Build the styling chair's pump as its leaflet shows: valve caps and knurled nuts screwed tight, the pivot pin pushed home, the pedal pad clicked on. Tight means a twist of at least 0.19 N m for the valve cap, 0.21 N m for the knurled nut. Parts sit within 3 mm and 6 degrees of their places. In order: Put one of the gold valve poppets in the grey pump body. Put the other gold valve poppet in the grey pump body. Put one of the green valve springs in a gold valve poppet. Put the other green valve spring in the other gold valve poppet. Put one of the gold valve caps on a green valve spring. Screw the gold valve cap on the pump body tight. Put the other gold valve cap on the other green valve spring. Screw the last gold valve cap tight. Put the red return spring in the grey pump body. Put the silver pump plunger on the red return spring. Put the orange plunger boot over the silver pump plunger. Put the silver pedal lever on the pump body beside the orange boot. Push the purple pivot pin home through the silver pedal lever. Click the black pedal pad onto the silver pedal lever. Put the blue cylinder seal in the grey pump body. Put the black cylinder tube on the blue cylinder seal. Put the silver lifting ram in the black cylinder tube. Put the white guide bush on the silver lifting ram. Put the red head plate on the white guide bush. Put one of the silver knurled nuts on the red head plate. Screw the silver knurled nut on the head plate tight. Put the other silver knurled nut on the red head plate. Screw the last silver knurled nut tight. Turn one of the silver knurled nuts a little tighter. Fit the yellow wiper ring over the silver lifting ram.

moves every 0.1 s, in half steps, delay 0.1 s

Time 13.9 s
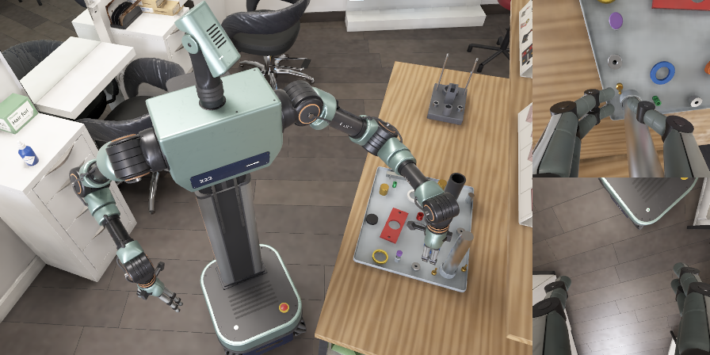C550 R390837400500600500595500469126t500425646i512574647m488574647e351740459 L614794413513599497552495585015t500517645i512484646m488484646e577738488

R499538502e497540498 L497536501e502540501
R499532502e493536496 L498532499e503538502
R500520500e491524495 L500518500e506524501
hold
R497500501
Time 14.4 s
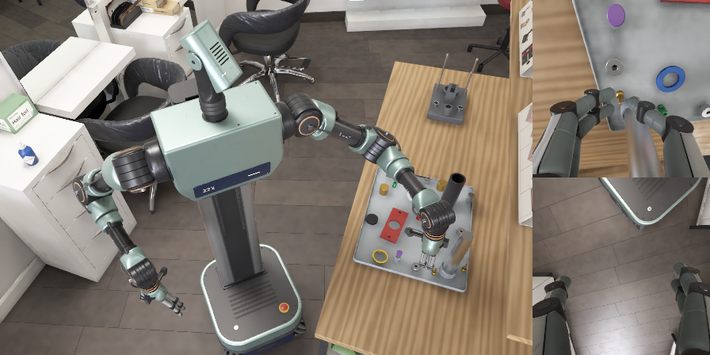C550 R391845400500600500595500469126t500425646i512574647m488574647e349750458 L614802413514599497552495585015t500517645i512484646m488484646e578748489

hold
hold
hold
L511510497
L526522492
L530526487
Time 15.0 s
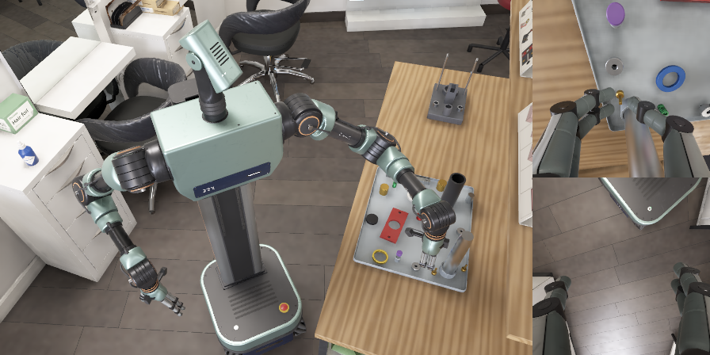C550 R390845400500600500595500469126t500425646i512574647m488574647e349750458 L615802413513599497552495586015t500517645i512484646m488484646e577749488

L528524488
L515512495498500499500
L504502500
hold
hold
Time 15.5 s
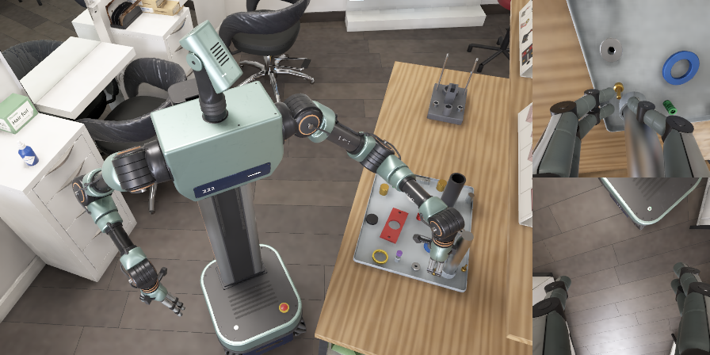C550 R390845400500600500595500469126t500425646i512574647m488574647e349750458 L621807410513599497552496586015t500517645i512484646m488484646e576752483

L499516502
L499536502
L499540502
L499532502
L499518502
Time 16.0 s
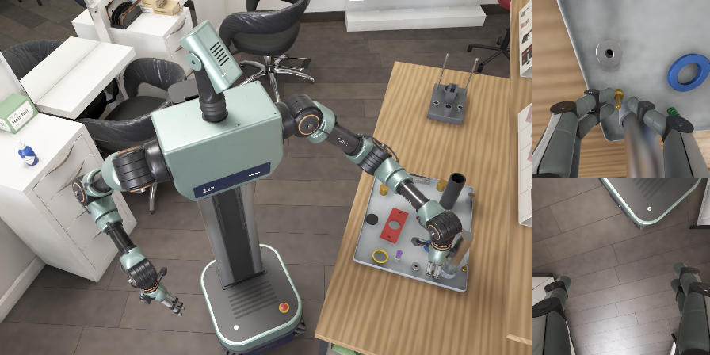C550 R390845400500600500595500469126t500425646i512574647m488574647e349750458 L621813411513599497552496586015t500517645i512484646m488484646e574754482

hold
hold
Lt500496500i500503500m500503500
Li500504500m500504500
Lt500496500
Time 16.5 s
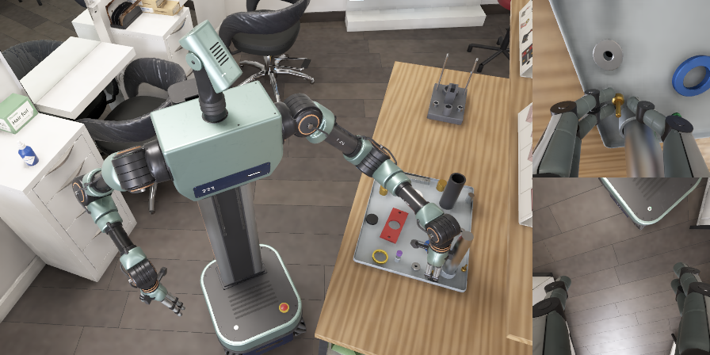C550 R390845400500600500595500469126t500425646i512574647m488574647e349750458 L621816411513599496552496586013t500515645i512485646m488485646e573755481

Lt500496500i500504500m500504500
Lt500496500i500504500m500504500
Lt500501500m500499500
Lt500498499i500501500m500502499
Lt500494497i500502498m500504498
Lt500493497
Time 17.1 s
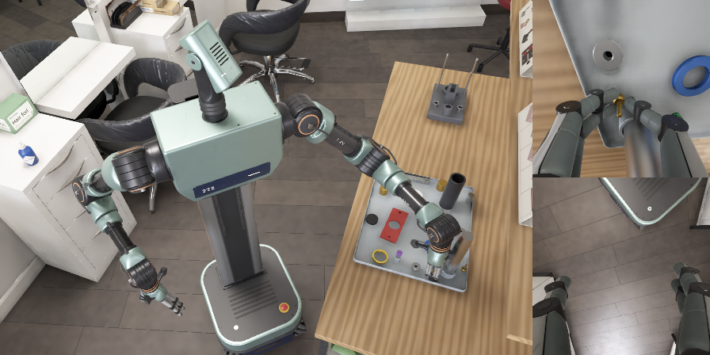C550 R390845400500600500595500469126t500425646i512574647m488574647e349750458 L621816411513599496552496586007t500513646i512489646m488488646e573755481

Li500503499
L498500499i500504499m500504499
hold
Lt500494498m500505499
L499500502
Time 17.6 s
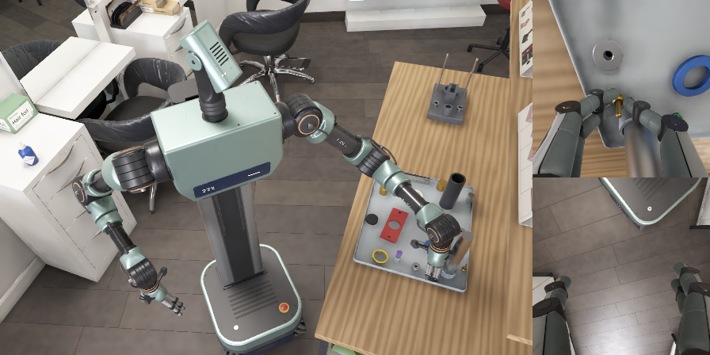C550 R390845400500600500595500469126t500425646i512574647m488574647e349750458 L621816410514599496552496586004t500511645i512489646m488489646e573755481

hold
L499498502
L499482502
L496464502500502500500
L487444502t500496499i500503499m500503499
L477430503500502500500t500497499i500503499m500502499
L472416505500504500500t500502503i500500502m500500502
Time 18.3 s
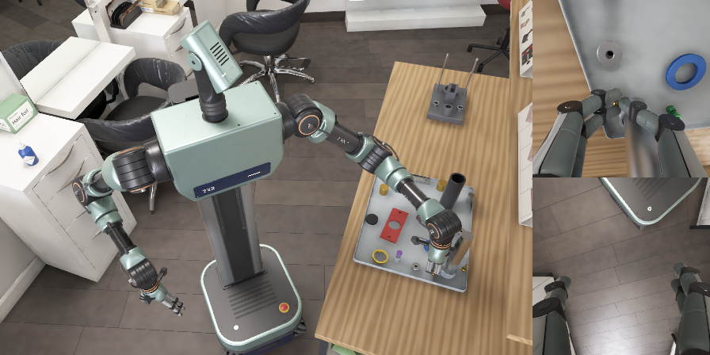C550 R390845400500600500595500469126t500425646i512574647m488574647e349750458 L620809411514599496552496585000t500505643i512492645m488493645e575753483

L467410506500504500500t500500503i500501502m500502502
L500502500500500500500t500500502i500502501m500502501
Lt500501500i500501500m500501500
Lt500496498i500503499m500504498
Lt500492497i500505498m500506498
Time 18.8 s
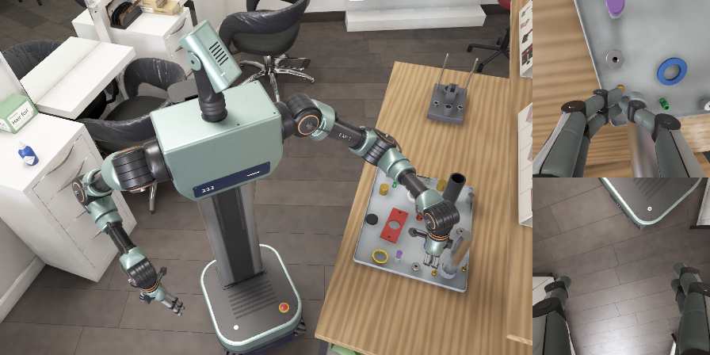C550 R390845401500600500595500469126t500425646i512574647m488574647e349750458 L617801411514599496553496584000t500506646i512494646m488494647e578749486

Lt500492497i500506498m500506498
Li500505498
L502504501500496500500t500497498i500502499m500503498
L507512500502490501500t500505500i500496500m500496500
L511520497503484502500t500512500i500490500m500490500
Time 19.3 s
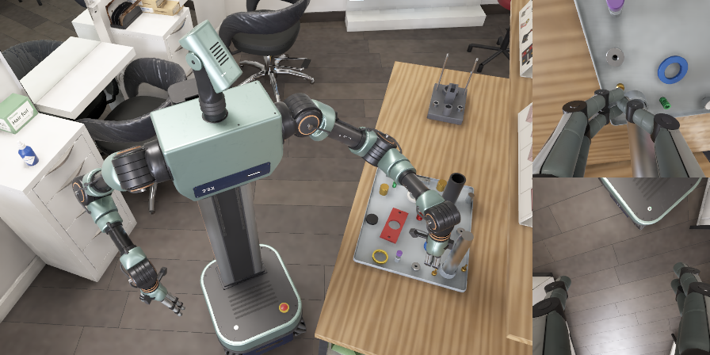C550 R390845400500600500595500469126t500425646i512574647m488574647e349750458 L617801411514599496553496585000t500503645i512495646m488496646e578749486

L514526496505480503500t500513501i500490501m500489501
L511528497503482502500i500492501
L508524498503488499500
L504526500m500498500
L499532502
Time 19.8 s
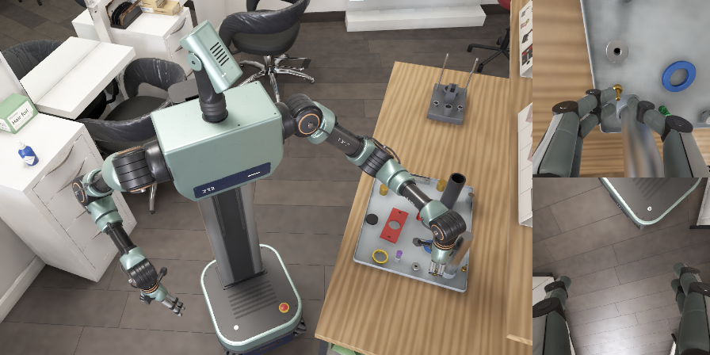C550 R390845400500600500595500469126t500425646i512574647m488574647e349750458 L621808410512599502540494592014t500517646i512485647m488485647e574754478

L498532503500500500500
L499528502t500498500i500502500m500503500
L500516500t500498499m500502499
Lt500499500i500501500m500502500
Lt500498499i500501499m500502499
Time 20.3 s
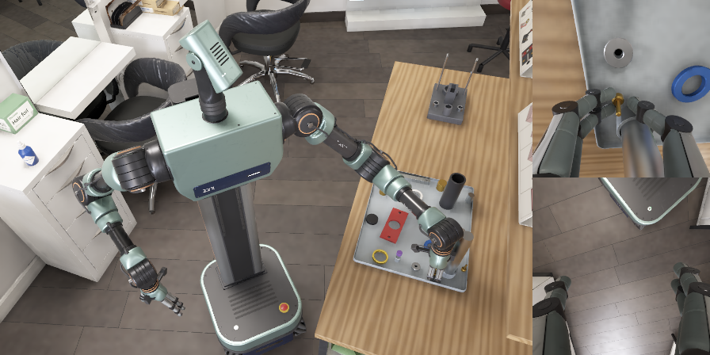C550 R390845400500600500595500469126t500425646i512574647m488574647e349750458 L621816410512599502539493592013t500516645i512486647m488486647e572757476

Lt500495499i500503499m500504499
L494500503t500492497i500505498m500506498
L485498505t500494498
L482498508t500495498i500504499m500505498
L481498510
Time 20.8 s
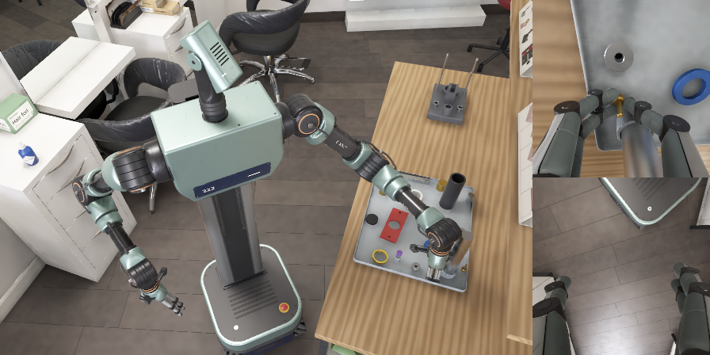C550 R390845400500600500595500469126t500425646i512574647m488574647e349750458 L620816410512599502539493592006t500512644i512489645m488489646e571757477

L479498509
L480498507m500504499
L487500506t500499500i500501500m500501500
Lt500501500i500499500m500499500
L499500502499498506500t500502500i500498500m500498500
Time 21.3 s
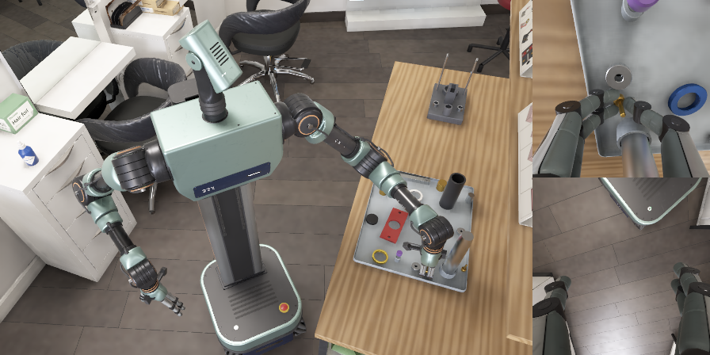C550 R390845400500600500595500469126t500425646i512574647m488574647e349750458 L615816412512599502539493592004t500511644i512490645m488489646e571757481

L501502503498496512500t500502500i500497500m500498500
L502502501497494514500i500498500
L502502501497494514500t500501500
L502500501498496512500
hold
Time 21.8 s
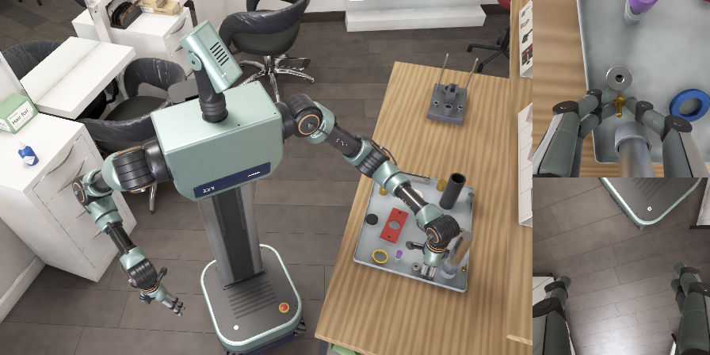C550 R390845400500600500595500469126t500425646i512574647m488574647e349750458 L615816412503600500536499593009t500514644i512487645m488487646e573755480

hold
Lt500501501i500499501m500500501
Lt500498501i500502501m500503501
hold
L499500502t500497501i500504501m500504501
L499502502t500501500i500505500m500500499
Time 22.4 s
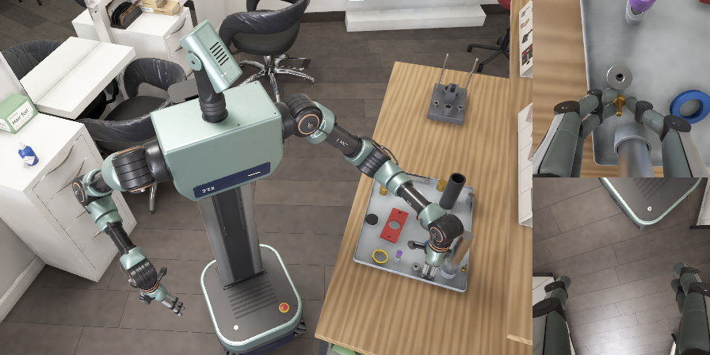C550 R390845400500600500595500469126t500425646i512574647m488574647e349750458 L615816412500600500536500593008t500514645i512488646m488488647e573755480

Lt500499499i500501499m500502499
Lt500495498i500502498m500504498
Lt500492497i500503498m500506498
Lt500492497i500504498
Li500505498m500506498
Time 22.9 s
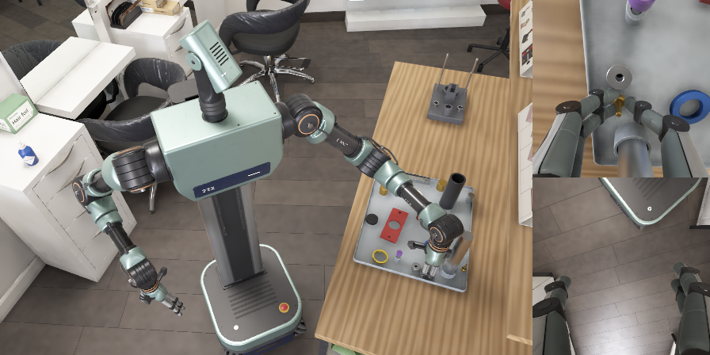C550 R390845400500600500595500469126t500425646i512574647m488574647e349750458 L615816412500600500536500593006t500512645i512489646m488489646e573755480

L497488501
L496470502t500494498
L492450502
L482434503500502500500
L472420505500504500500
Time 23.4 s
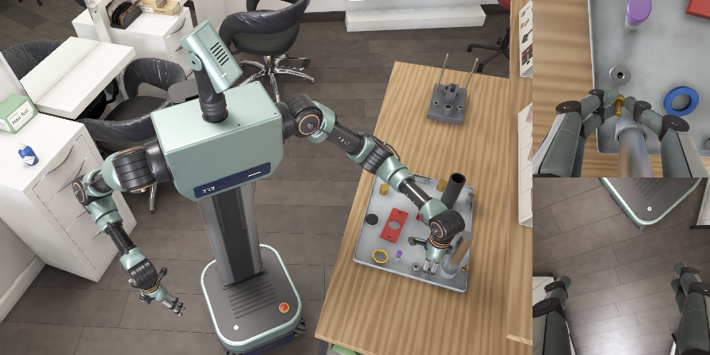C550 R390845400500600500595500469126t500425646i512574647m488574647e349750458 L614809413500600500536500593005t500512645i512489646m488490646e575753482

L467410506500504500500
L464406507500504500500
L464406507500504500500
L465408505501504503500
L468412504501504503500
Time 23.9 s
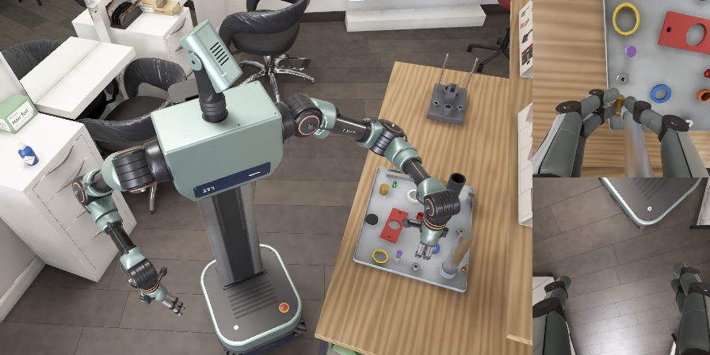C550 R390845400500600500595500469126t500425646i512574647m488574647e349750458 L605785414501600500539500592005t500512645i512489646m488490646e583741489

L475432504
L481448505500502500500
L489470503
hold
hold
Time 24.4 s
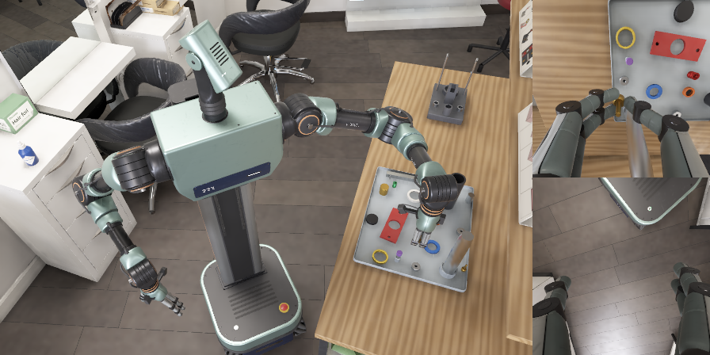C550 R390845400500600500595500469126t500425646i512574647m488574647e349750458 L600772415501600500541500591005t500512645i512489646m488490646e588729491

hold
hold
B499503502
B495509505
B491517510
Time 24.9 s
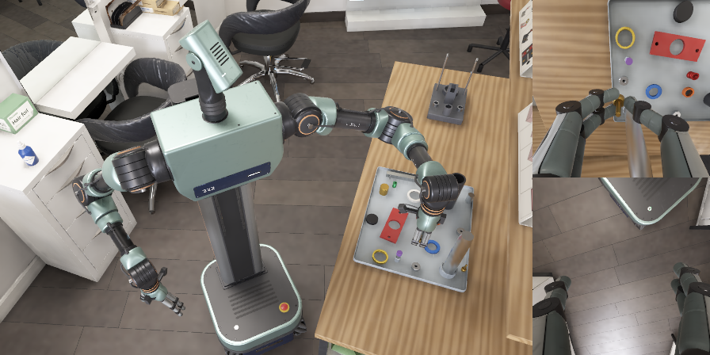C550 R391845400500600500595500469126t500425646i512574647m488574647e350750458 L601771415501600500541500591005t500512645i512489646m488490646e588730492

B486526516
B482534521
L505500507 B478541524
B474547528
B471551532
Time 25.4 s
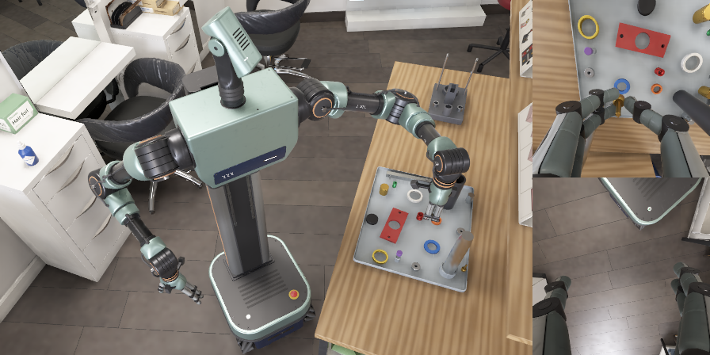C550 R408845411500600500597500476126t500425646i512574647m488574647e361750464 L616771441501600500534500594005t500512645i512489646m488490646e597729513

B469554534
B467559536
B466560537
B466561538
B466561538
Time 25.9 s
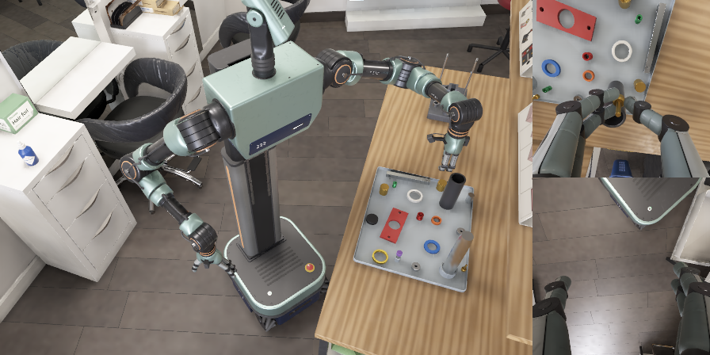C550 R437845434500600500599500489126t500425646i512574647m488574647e383750480 L640772491500600500521500598005t500512645i512489646m488490646e611729558

B467558536
B468556535
B471552532
B474547529
B477542526
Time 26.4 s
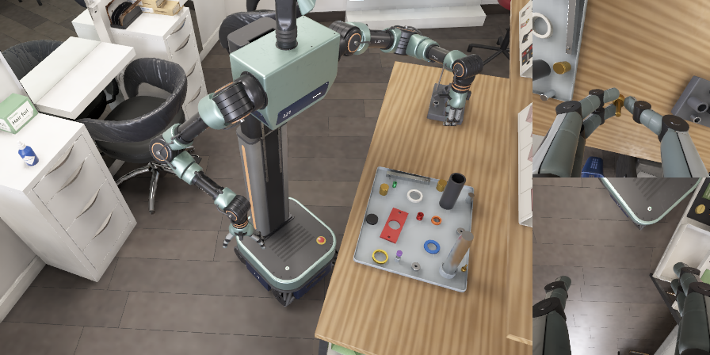C550 R463844460500600500600500502126t500425646i512574647m488574647e404750499 L657772543500600500509500600005t500512645i512489646m488490646e619730607

B480536523
B484529518
B489521512
B494513508
hold
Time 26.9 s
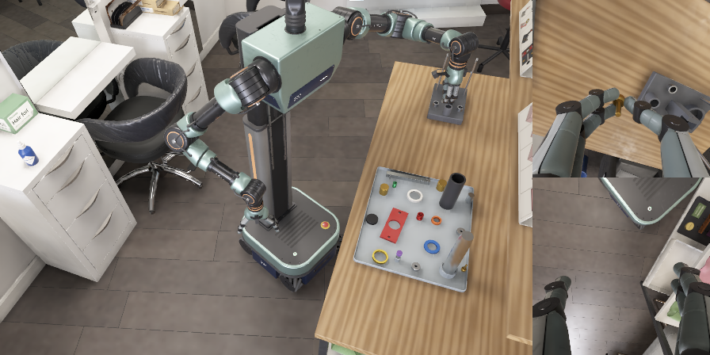C550 R475844475500600499600500509126t500425646i512574647m488574647e414750511 L662772572500600500502500600005t500512645i512489646m488490646e621730635

hold
hold
hold
hold
L501500505
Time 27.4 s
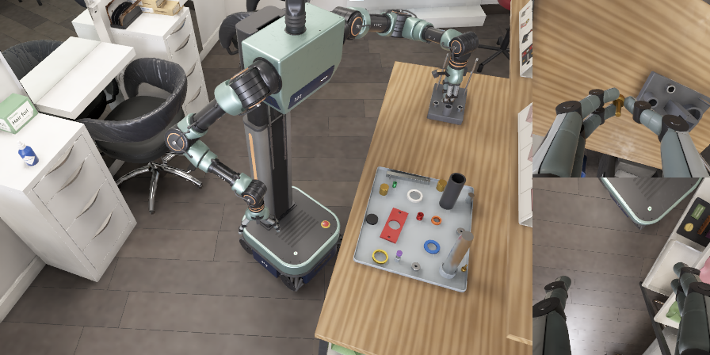C550 R475845475500600500600500509126t500425646i512574647m488574647e415750511 L662771571500600500501500600005t500512645i512489646m488490646e621730637

L513508514500504500500
L526520524500508500500
L542534535498510499500
L557546549498512499500
L565550556498516499500
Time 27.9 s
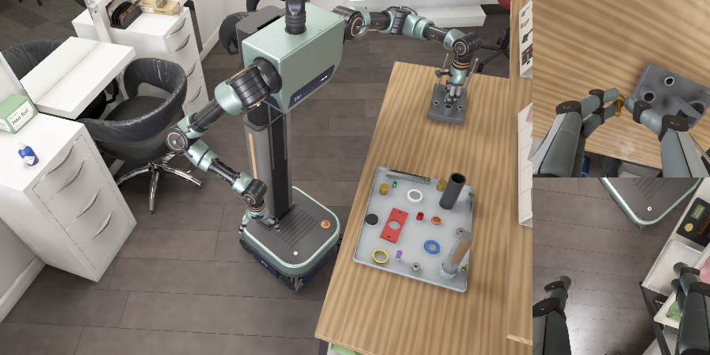C550 R475845475500600500600500509126t500425646i512574647m488574647e415750512 L670777578500600499507500600005t500512645i512489646m488490646e620727640

L568552558498516499500
L570554559498516499500
L567552557500516500500
L559550550501516498500
L550548542499514497500
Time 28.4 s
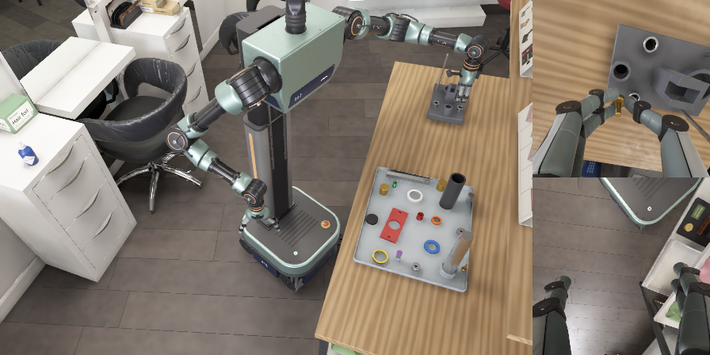C550 R475845475500600500600500509126t500425646i512574647m488574647e415750511 L688792594499600498522502598005t500512645i512489646m488490646e620733636

L532544528
L514538512501502498500
L504522505
hold
hold
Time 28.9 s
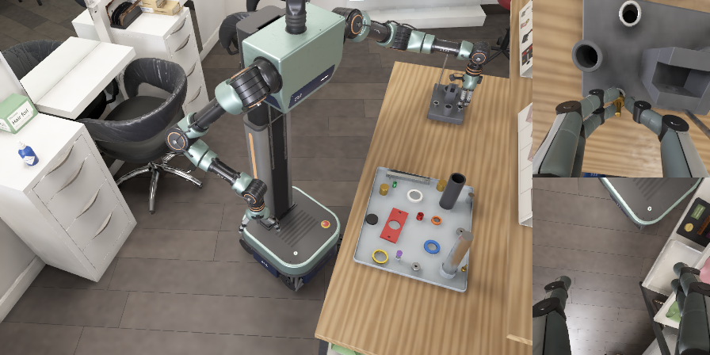C550 R476845475500600500600500509126t500425646i512574647m488574647e415750511 L695802599499600498527502596005t500512645i512490646m488490646e621740629

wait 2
L498498499
L497500498
L496504495
L496508495501500498500
L497508498
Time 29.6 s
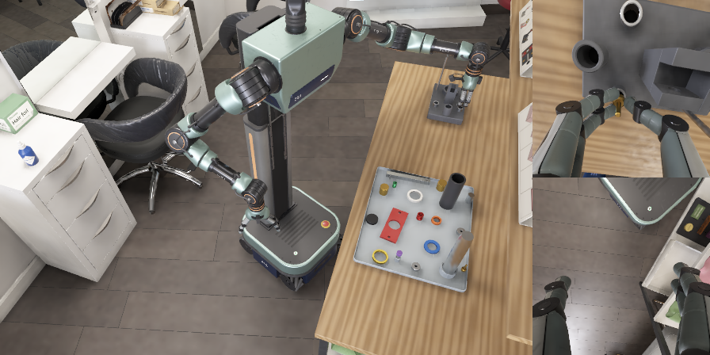C550 R475845475500600500600500509126t500425646i512574647m488574647e415750512 L694803598500600498527502596005t500512645i512490646m488490646e620740629

L498506499
hold
L498500499
hold
hold
Lt500496498i500503499m500503499
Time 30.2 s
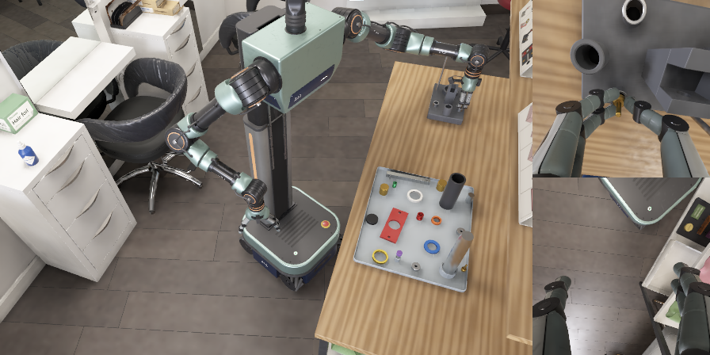C550 R475845475500600500600500509126t500425646i512574647m488574647e415750512 L694804598501600498527502596004t500512645i512490646m488490646e620741628

Lt500499500i500501500m500501500
Lt500501500i500499500m500499500
Lt500502500i500497500m500497500
Lt500503500i500496500m500496500
Lt500503499i500496500m500495500
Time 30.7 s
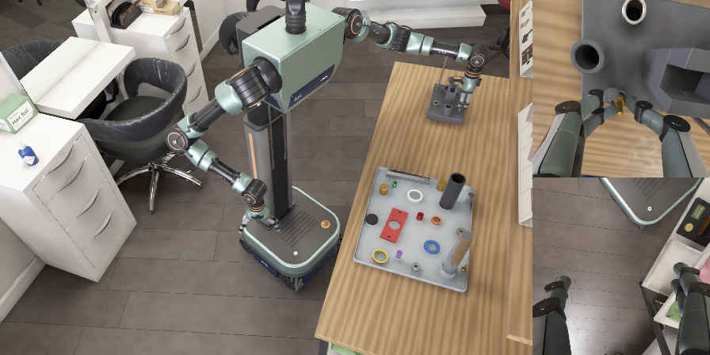C550 R475845475500600500600500509126t500425646i512574647m488574647e415750511 L694804598501600498527502596008t500514645i512489646m488489646e620741628

Li500496500
Lt500501500i500496501m500496501
L499492502
L497474501t500501501
L495460497500502500500m500499500
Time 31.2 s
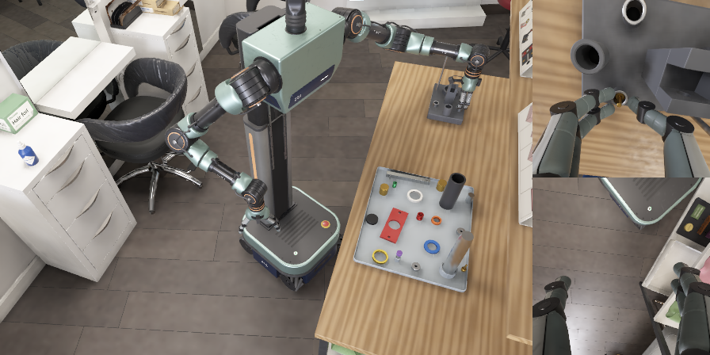C550 R476845475500600500600500509126t500425646i512574647m488574647e415750512 L694804598500600498527502596015t500517645i512484646m488484646e620741628

L487460490500508500500
L473468478498516499500
L455476463497526501500
L439482449496536502500
L429482439496542502500
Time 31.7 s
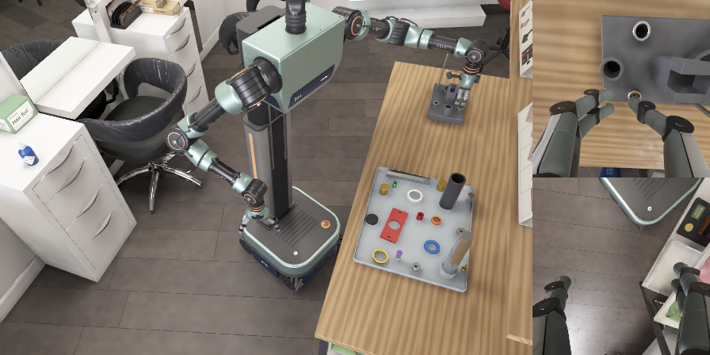C550 R475845475500600500600500509126t500425646i512574647m488574647e415750512 L687796592500600497541503591016t500518646i512484646m488484646e619737634

L423482433496546502500
L423482433498546503500
L423484433498546503500
L425484434496546502500
L424482436496546502500
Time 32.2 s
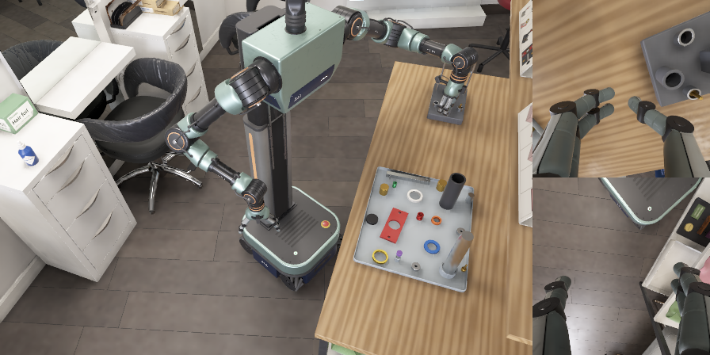C550 R475845475500600500600500509126t500425646i512574647m488574647e415750512 L667792574497600496575505566016t500518646i512484646m488484646e616739636

L418482442496548502500
L416486454496546502500
L411490474496546502500
L413492492496544502500
L433496505496532502500
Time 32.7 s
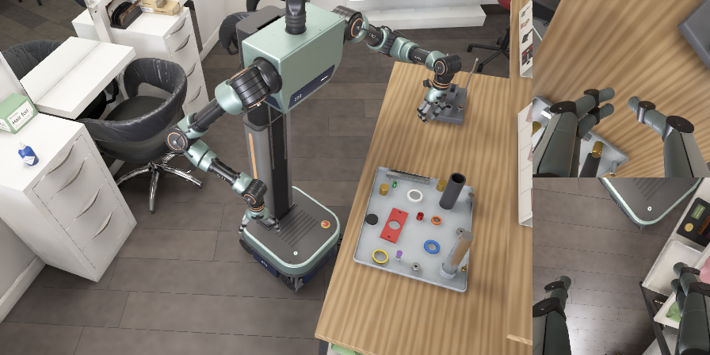C550 R475845475500600500600500509126t500425646i512574647m488574647e415750512 L645788562493600495596508528016t500518646i512484646m488484646e612747632

L457498507496520502500
L479498504499510502500
hold
L500500500
hold
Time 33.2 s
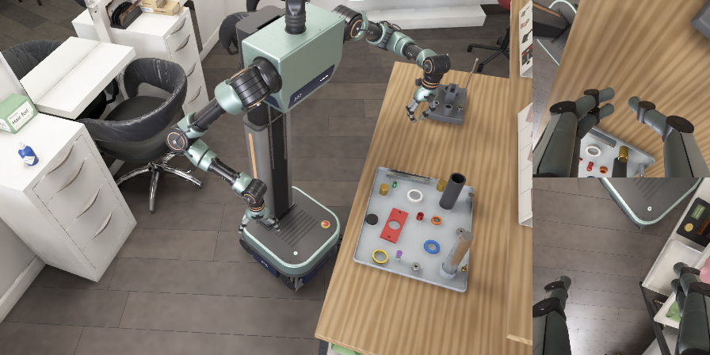C550 R475845475500600500600500509126t500425646i512574647m488574647e415750512 L637788563492599494599509515017t500518646i512484646m488484646e611743638

B501499499
B504493494
B509484484
B515474474
B521465465
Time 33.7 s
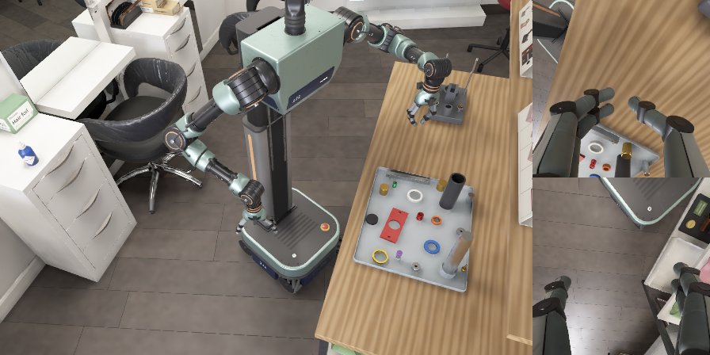C550 R472844472500600499600500506126t500425646i512574647m488574647e413750510 L636788555491599494599509512017t500518646i512484646m488484646e612743632

B525457458
B528450452
B530446447
B532442443
B531442443
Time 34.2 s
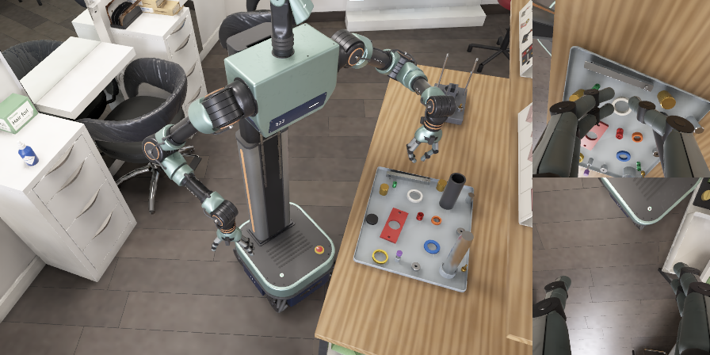C550 R447845451500600500599500489126t500425646i512574647m488574647e397750500 L623788503490599496599509494017t500518646i512484646m488484646e613743588

B532442443
B530446447
B528449450
B524456457
B520465464
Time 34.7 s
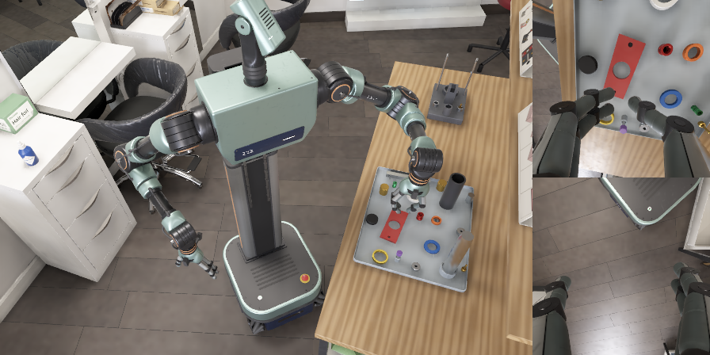C550 R415845433500600500595500469126t500425646i512574647m488574647e375750491 L598788449490600498596509475017t500518646i512484646m488484646e605743533

B516473472
B510483483
B504492492
hold
hold
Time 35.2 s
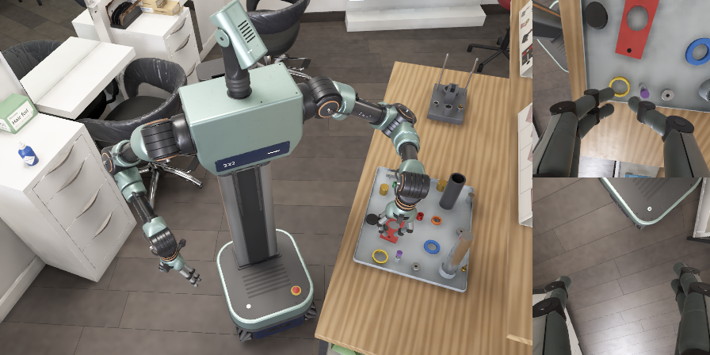C550 R402845428500600500593500462126t500425646i512574647m488574647e365750489 L586788431490600499594509468017t500518646i512484646m488484646e598743511

hold
hold
hold
hold
hold
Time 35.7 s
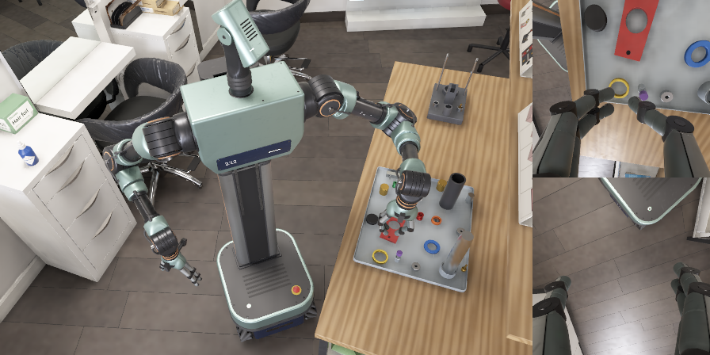C550 R403845429500600500593500462126t500425646i512574647m488574647e366750489 L586788432490599499594509468017t500518646i512484646m488484646e598743511

hold
hold
B505506500
B512515500
B516520500
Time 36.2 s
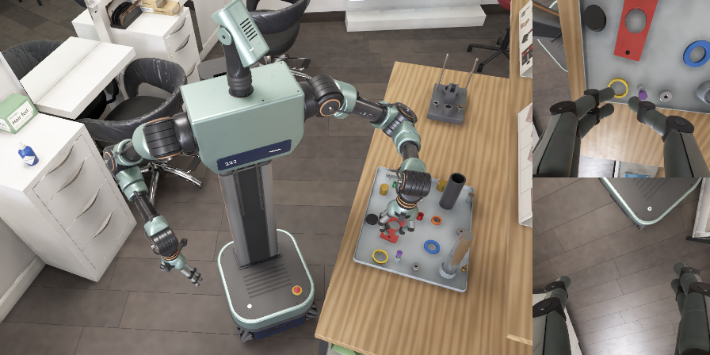C550 R404845429500600500593500462126t500425646i512574647m488574647e367750489 L587787432490600499594509468017t500518646i512484646m488484646e599743510

B512516500
hold
hold
hold
hold
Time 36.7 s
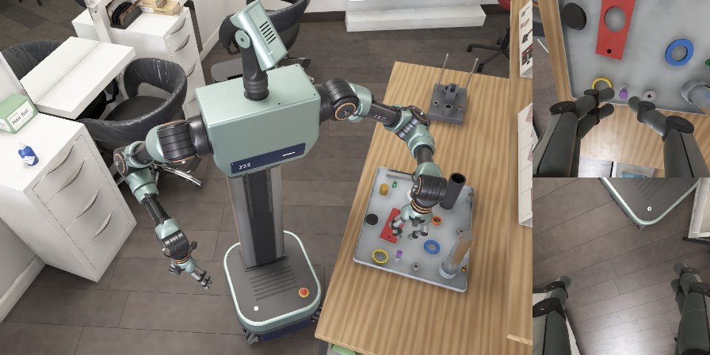C550 R411844426500600500593500462126t500425646i512574647m488574647e374750486 L595788429490599499594509468017t500518646i512484646m488484646e607743508

hold
hold
hold
hold
hold
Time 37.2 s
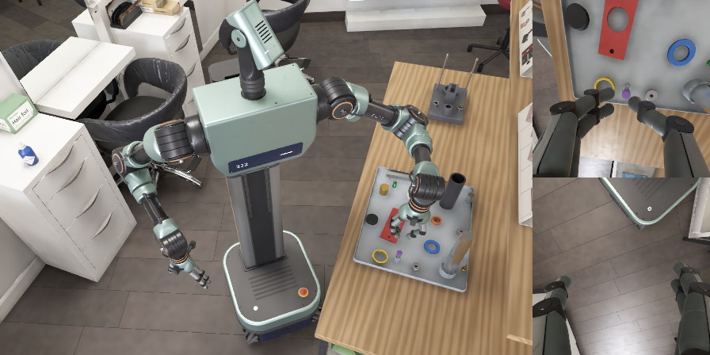C550 R411845426500600500593500462126t500425646i512574647m488574647e374750486 L595788429490599499594509468017t500518646i512484646m488484646e606743508

L509502505500508500500
L526510508497516501500
L541520512496526502500
L553524516495534504500
L557524517495536504500
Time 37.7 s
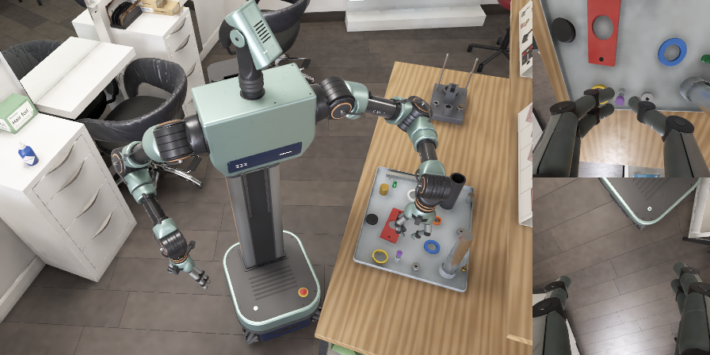C550 R411845426500600500593500462126t500425646i512574647m488574647e374750486 L601791431488599499588510454017t500518646i512484646m488484646e609737510

L559526518494538503500
L557526517494538503500
L559526518495538504500
L560526516496538502500
L559526513495538501500
